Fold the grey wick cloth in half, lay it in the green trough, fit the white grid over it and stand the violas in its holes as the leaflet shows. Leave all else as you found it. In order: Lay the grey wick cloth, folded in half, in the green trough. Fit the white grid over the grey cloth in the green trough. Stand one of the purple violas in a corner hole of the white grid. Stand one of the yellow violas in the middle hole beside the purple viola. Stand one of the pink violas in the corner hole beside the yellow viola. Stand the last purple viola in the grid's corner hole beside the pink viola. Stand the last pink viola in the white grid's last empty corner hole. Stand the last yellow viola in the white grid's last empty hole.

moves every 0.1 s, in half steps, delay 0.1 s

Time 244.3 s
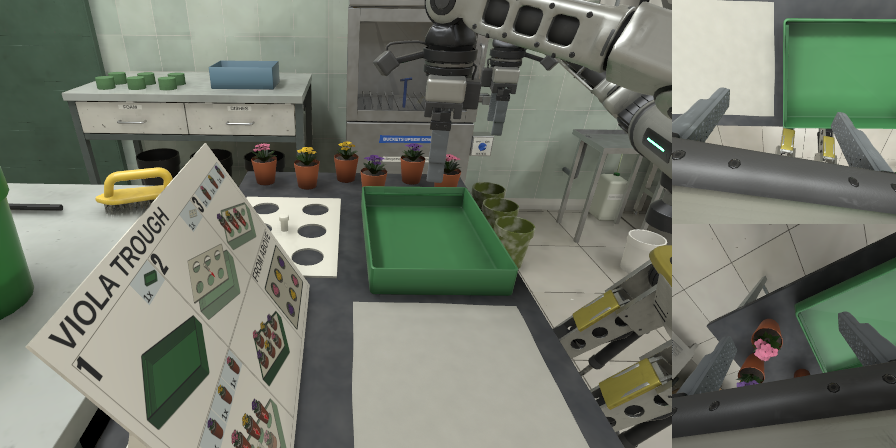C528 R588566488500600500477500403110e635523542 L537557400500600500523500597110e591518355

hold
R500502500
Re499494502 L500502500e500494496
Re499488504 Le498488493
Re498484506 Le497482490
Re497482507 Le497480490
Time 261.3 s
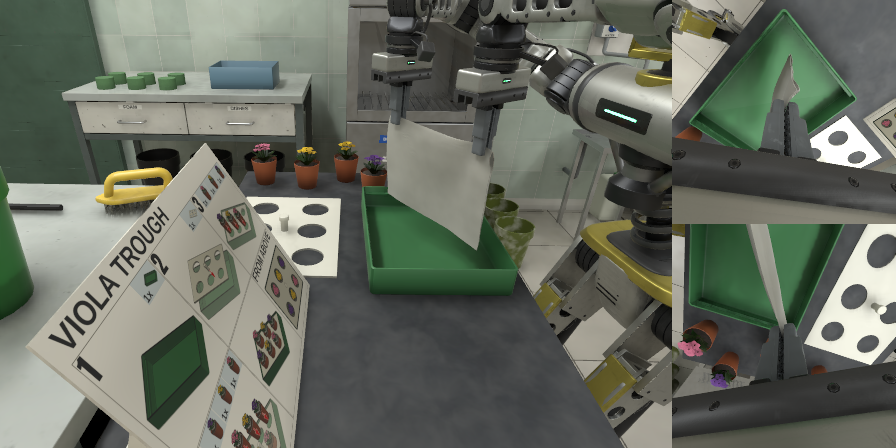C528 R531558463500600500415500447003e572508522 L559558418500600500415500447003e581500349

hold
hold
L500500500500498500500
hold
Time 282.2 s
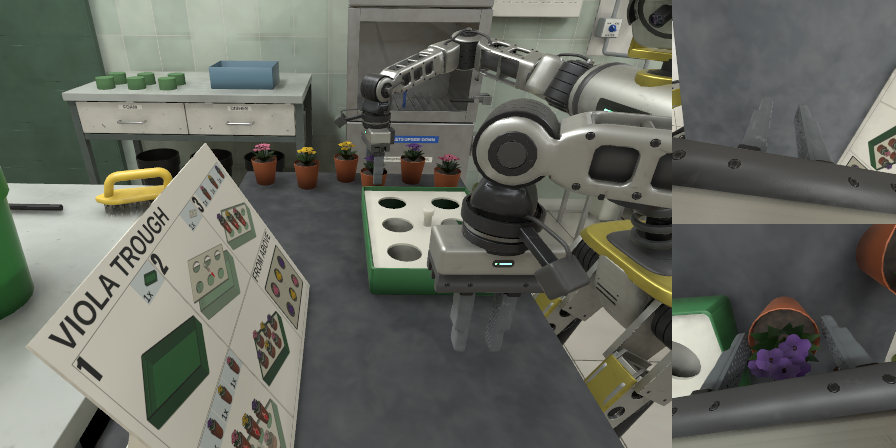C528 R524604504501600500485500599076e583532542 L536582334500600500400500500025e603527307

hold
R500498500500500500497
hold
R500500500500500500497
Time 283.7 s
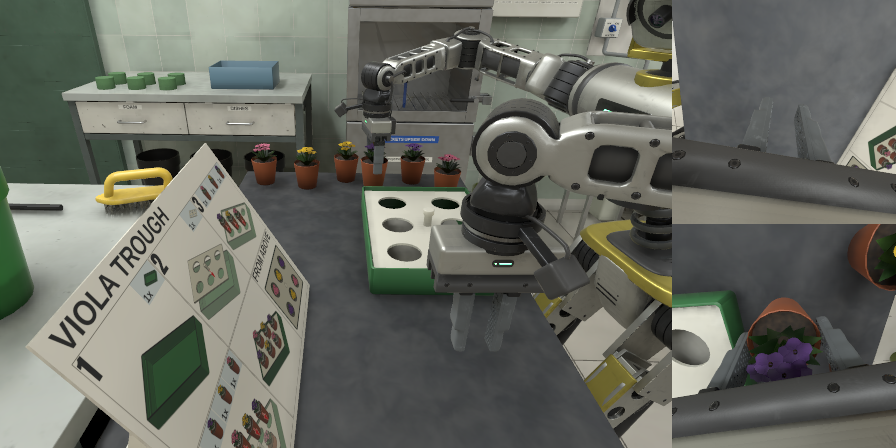C528 R524595504500600500485500599067e584531543 L536582334500600500400500500025e603527307

R521420448
R535450417
R542478400e477470476
R543492397e470466467
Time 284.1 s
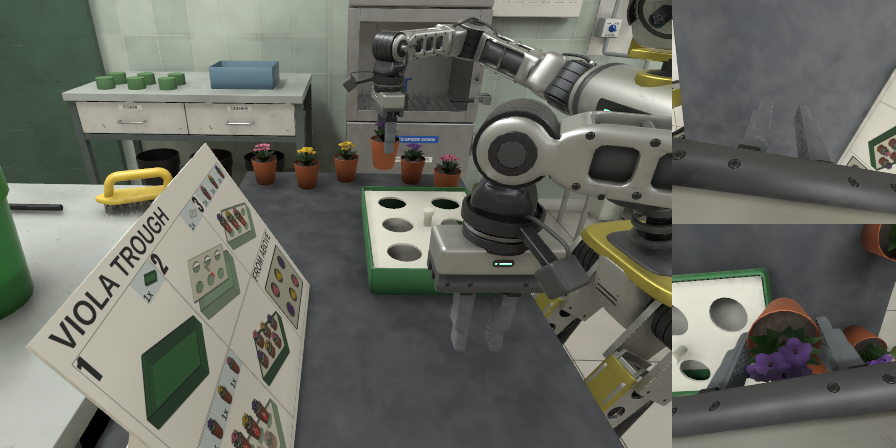C528 R530580491500600500485500599067e583526541 L536582334500600500400500500025e603527307

R546500396500500500500
R547500394
R544500395
R544500395
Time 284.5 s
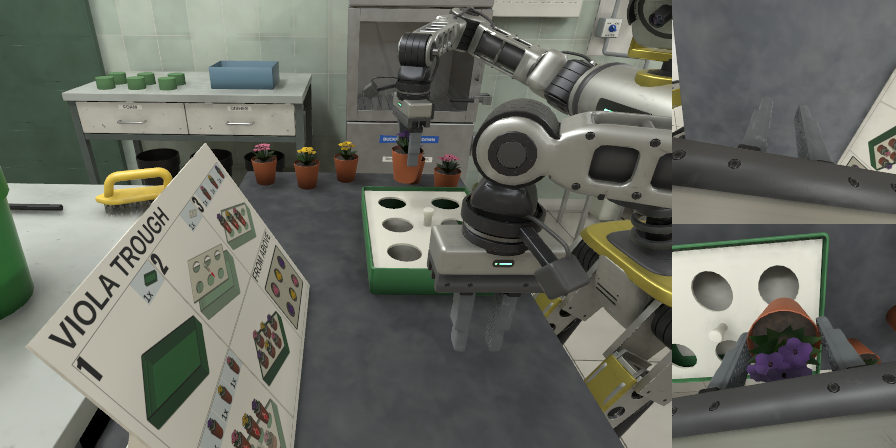C528 R539580468500600500485500599067e575520533 L536582334500600500400500500025e603527307

R546500396
R547500394e459470419
R544500395e463468410
R544502395
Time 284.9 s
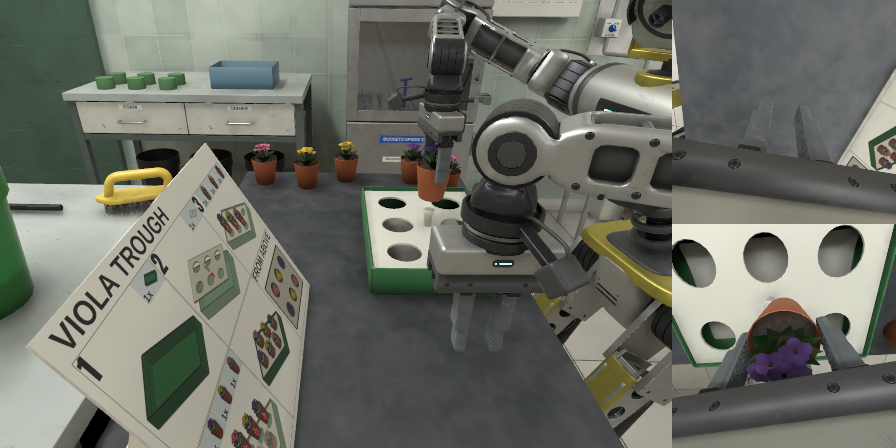C528 R549580445500600501485499599067e566514517 L536582334500600500400500500025e603527307

R543512397
R542526400
R537536413
R529538432
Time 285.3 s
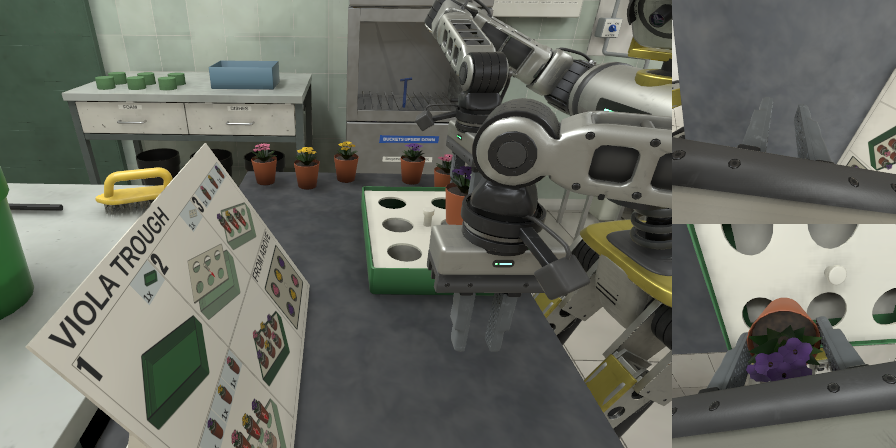C528 R559584424500600500485500599067e559511496 L536582334500600500400500500025e603527307

R515526463
hold
hold
hold
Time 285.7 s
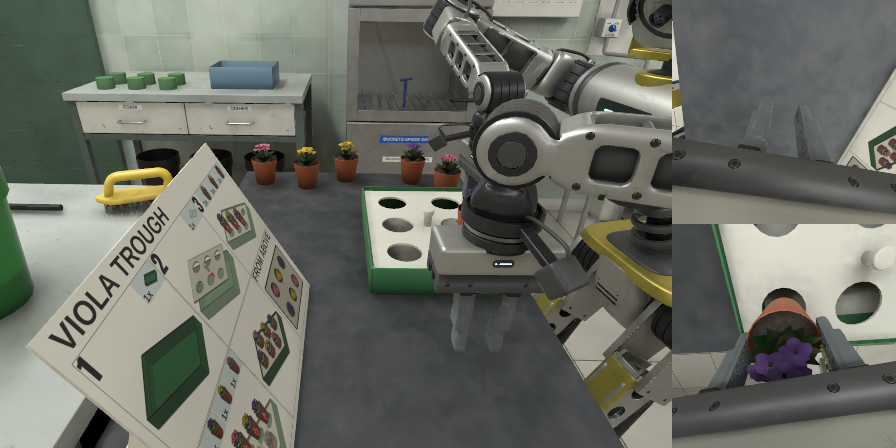C528 R562588417500600500485500599067e556512486 L536582334500600500400500500025e603527307

hold
hold
R500524500
R500550500
R500558500
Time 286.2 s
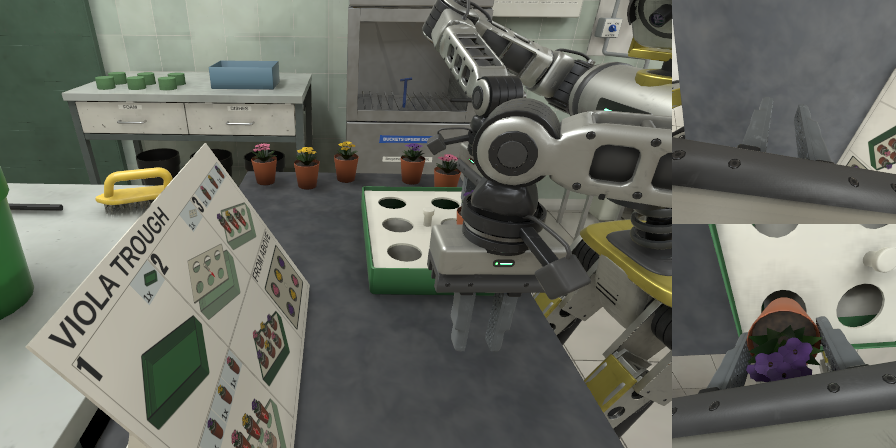C528 R562592417500600500485500599067e556513486 L536582334500600500400500500025e603527307

R500552500
R500540500
R500528500500500500517e497506490
R500514500e500498494
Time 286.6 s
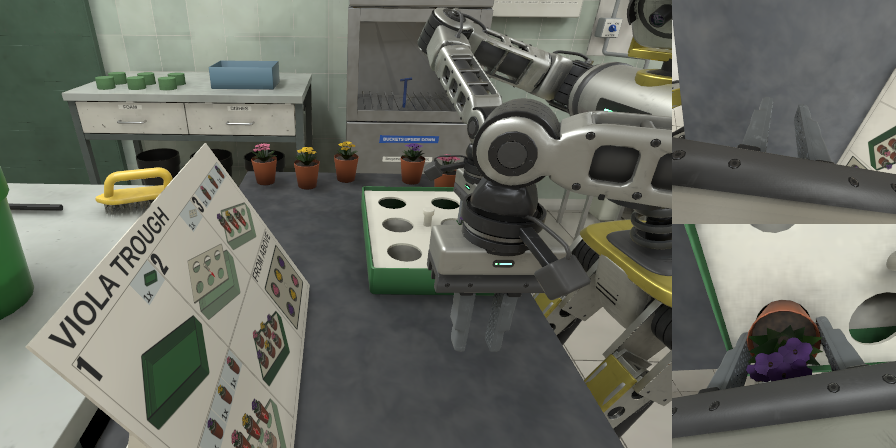C528 R561602417501600500485500599069e554519483 L536582334500600500400500500025e603527307

Re501498498
hold
hold
hold
R500466500
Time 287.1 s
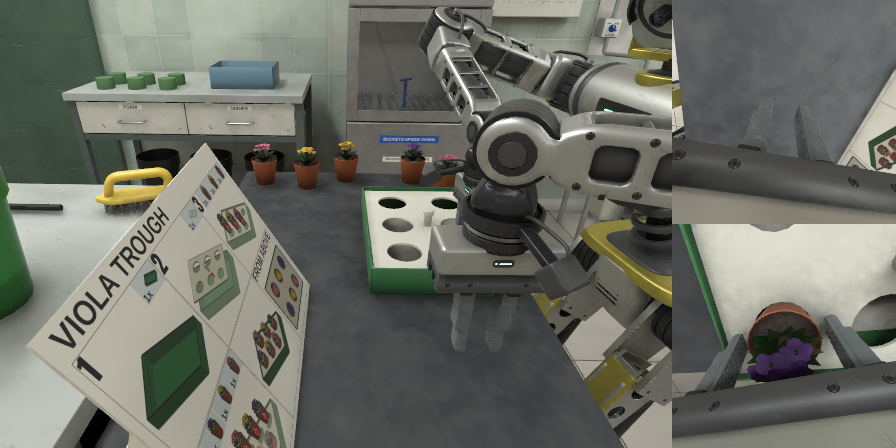C528 R562603417501600500485500599084e554519482 L536582334500600500400500500025e603527307

R497432501
R491412512
R479412526500502500500
R460436551501508503500
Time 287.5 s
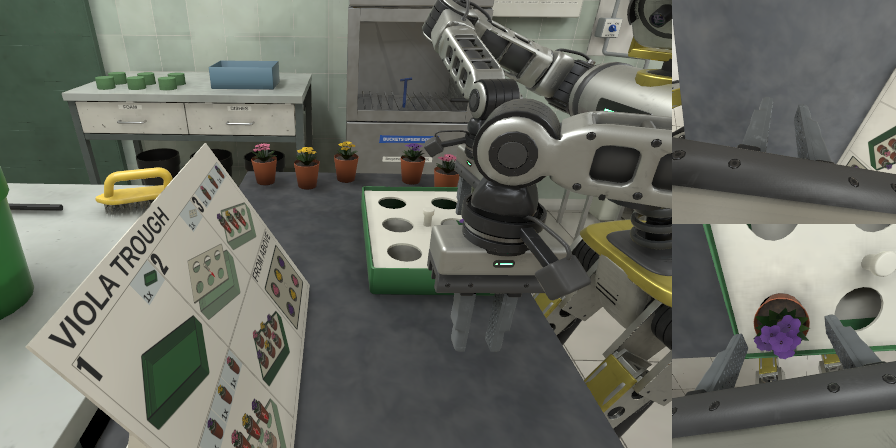C528 R560589419500600500485500599084e556513486 L536582334500600500400500500025e603527307

R443466572500512504500
R434490584500514504500
R432500585500512504500
R432504585502512505500
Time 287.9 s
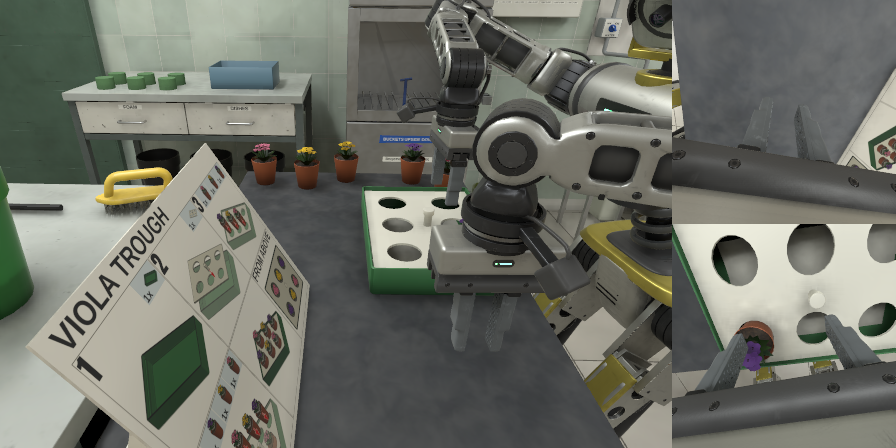C528 R548582434497600500494500600084e560511502 L536582334500600500400500500025e603527307

R434504586502512505500
R434504586501512503500e523512556
R432504585501514503500
R433504583502514505500
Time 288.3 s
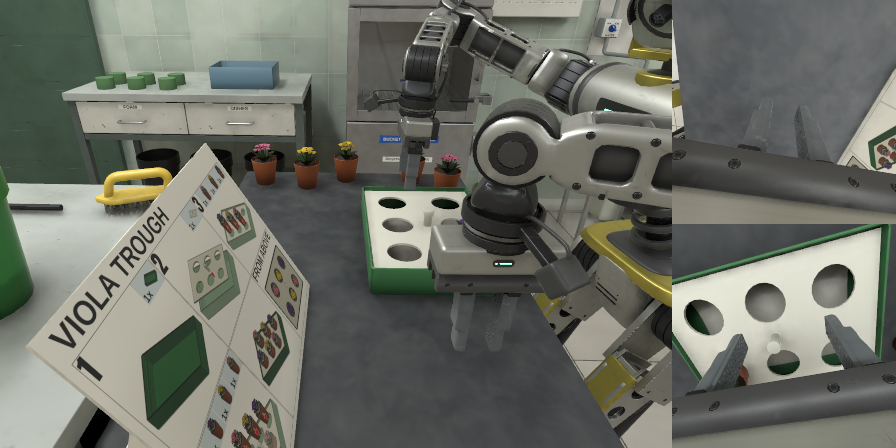C528 R533583452495600501503499600084e564515516 L536582334500600500400500500025e603527307

R432504585502512505500
R432504585500512504500
R434504586500512504500
R434502586502512505500
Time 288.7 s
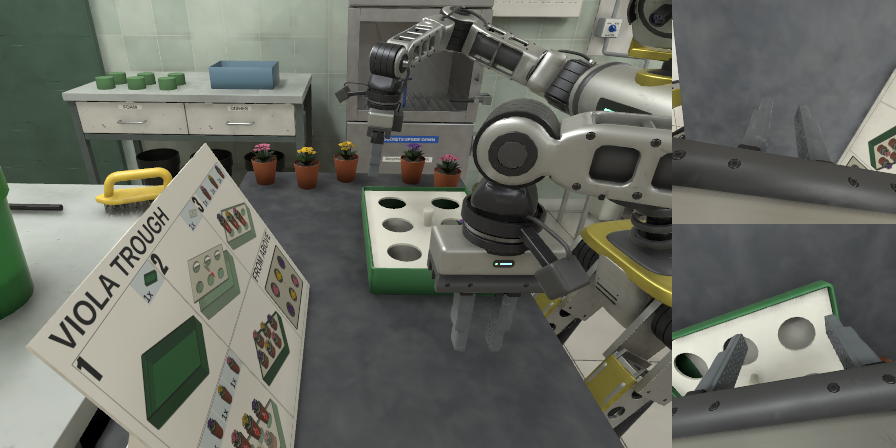C528 R519584470492600502512499599084e568519524 L536582334500600500400500500025e603527307

R432502585502512505500
R433504583500514504500e503510508
R432504585500514506503e499506502
R432502585502512507500e494510498
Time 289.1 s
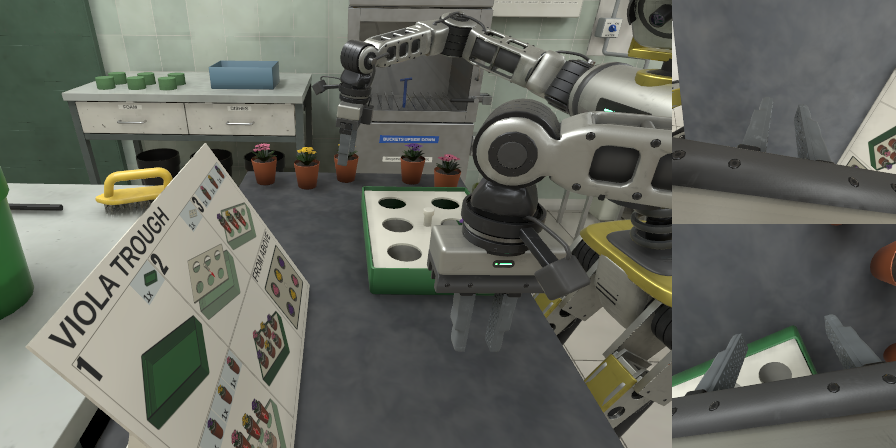C528 R504585489489599503522499598084e569522528 L536582334500600500400500500025e603527307

R434502586502512505500
R433504583500512504500
R433504583500512504500
R437502578502512505500
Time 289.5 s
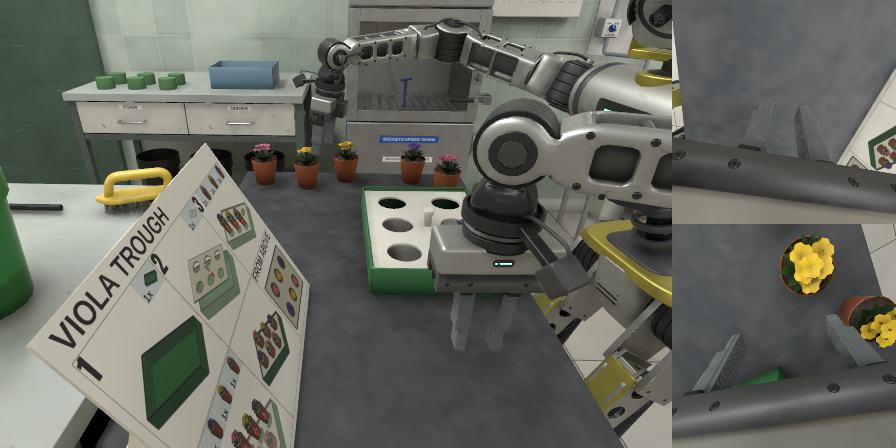C528 R490585507486599505531500595087e567525526 L536582334500600500400500500025e603527307

R445502568502510505500
R465500540500506504500
R486500514
hold
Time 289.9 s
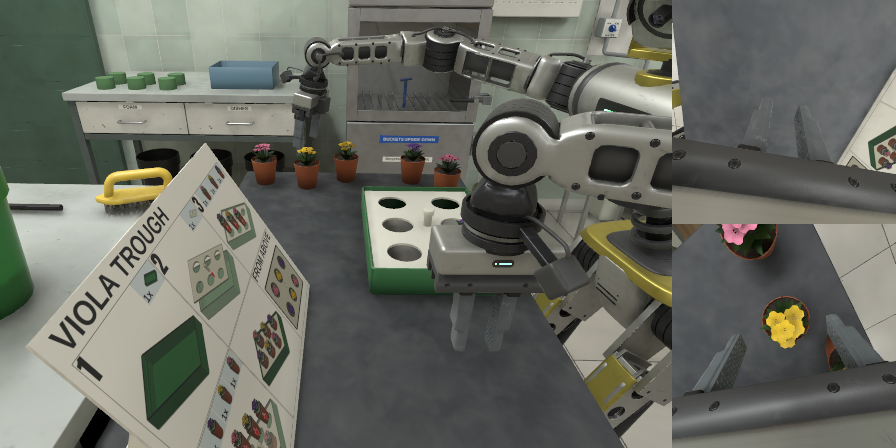C528 R480586519484599506536500593087e561530519 L536582334500600500400500500025e603527307

hold
hold
hold
R500522500500500500497
R500546500
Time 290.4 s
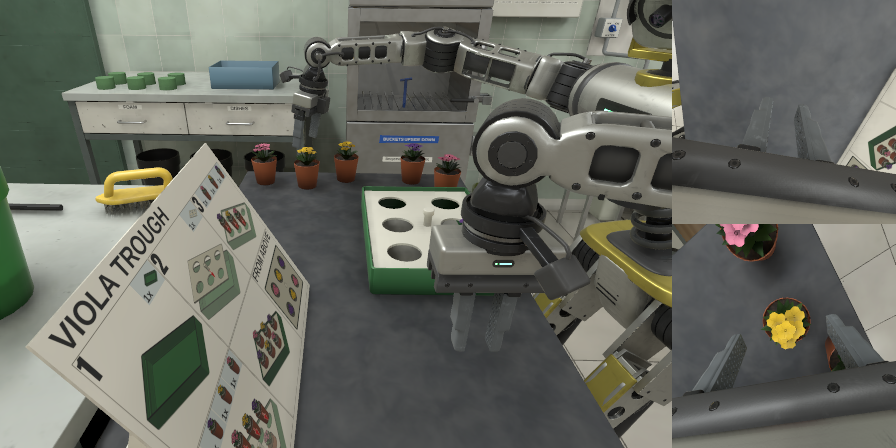C528 R480586519484598506536500593087e561530519 L536582334500600500400500500025e603527307

R500562500501500498497
R501564498
R501560498500500500497
R502552501
